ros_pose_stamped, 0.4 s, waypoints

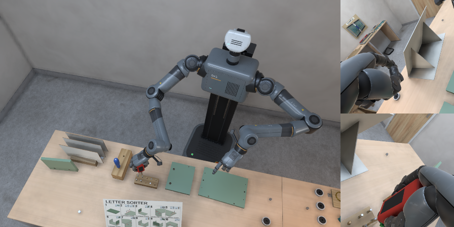R 684 -291 210, 0 -4 -100, 66 -75 3, 35, tips 17 20 123, 26 71 125, 6 73 125, -14 65 121. L 552 151 362, 13 -5 -99, -92 37 -14, 0, tips 36 -77 95, 30 -110 121, 6 -40 65, -13 -38 59. Base. Camera 1145 111 1638, -51 -23 -83, -41 91 0
right_pose: {position: {x: 0.6841, y: -0.2908, z: 0.2104}, orientation: {x: 0.936, y: 0.351, z: -0.005, w: 0.017}}
right_gripper: {position: 0.0354}
right_thumb: {thumb_x: 0.0174, thumb_y: 0.0197, thumb_z: 0.1232}
right_index: {index_x: 0.0257, index_y: 0.0706, index_z: 0.1248}
right_middle: {middle_x: 0.0056, middle_y: 0.0726, middle_z: 0.1254}
right_ring: {ring_x: -0.0142, ring_y: 0.0650, ring_z: 0.1213}
left_pose: {position: {x: 0.5517, y: 0.1512, z: 0.3616}, orientation: {x: -0.557, y: 0.827, z: -0.057, w: 0.041}}
left_gripper: {position: 0.0000}
left_thumb: {thumb_x: 0.0355, thumb_y: -0.0774, thumb_z: 0.0949}
left_index: {index_x: 0.0295, index_y: -0.1099, index_z: 0.1206}
left_middle: {middle_x: 0.0056, middle_y: -0.0405, middle_z: 0.0646}
left_ring: {ring_x: -0.0130, ring_y: -0.0377, ring_z: 0.0595}
base: {forward: 0.0000, left: 0.0000, turn_left: 0.000}

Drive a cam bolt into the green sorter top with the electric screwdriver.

right_pose: {position: {x: 0.6827, y: -0.2902, z: 0.2074}, orientation: {x: 0.936, y: 0.351, z: -0.005, w: 0.018}}
right_gripper: {position: 0.0205}
right_thumb: {thumb_x: 0.0224, thumb_y: 0.0627, thumb_z: 0.1062}
right_index: {index_x: 0.0229, index_y: 0.0379, index_z: 0.1114}
right_middle: {middle_x: 0.0056, middle_y: 0.0508, middle_z: 0.1171}
right_ring: {ring_x: -0.0143, ring_y: 0.0638, ring_z: 0.1216}
left_pose: {position: {x: 0.5508, y: 0.1515, z: 0.3622}, orientation: {x: -0.557, y: 0.827, z: -0.056, w: 0.042}}
